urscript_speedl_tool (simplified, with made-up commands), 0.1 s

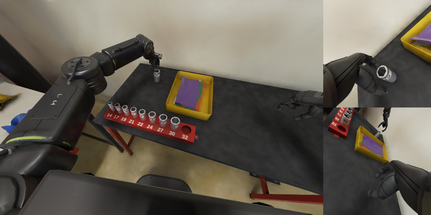R 466 322 230, 11 99 9, -61 0 80, 25, tips 12 13 105, 13 66 105, 5 37 62, -8 34 56, -18 33 50. L -40 388 622, 0 100 0, -31 0 -95, 57, tips 12 -4 104, 20 -74 105, 5 -74 105, -9 -34 55, -18 -33 49. Base. Head 8 52. Camera 502, 0 79 62, 100 0 0

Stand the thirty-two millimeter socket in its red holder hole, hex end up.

right: speedl(in_tool([-0.018, 0.013, 0.016, 0.00, 0.00, 0.00]), a=5)
right: rq_move(176)
right: set_thumb([0.000, 0.000, 0.000])
right: set_index([0.000, 0.000, 0.000])
right: set_middle([0.000, 0.000, 0.000])
right: set_ring([0.000, 0.000, 0.000])
right: set_little([0.000, 0.000, 0.000])
left: speedl(in_tool([0.001, -0.023, 0.017, 0.00, 0.00, 0.00]), a=5)
left: rq_move(74)
left: set_thumb([0.000, 0.000, 0.000])
left: set_index([0.000, 0.000, 0.000])
left: set_middle([0.000, 0.000, 0.000])
left: set_ring([0.000, 0.000, 0.000])
left: set_little([0.000, 0.000, 0.000])
set_base([0.098, -0.015, 0.00])
set_head([0.00, 0.00])
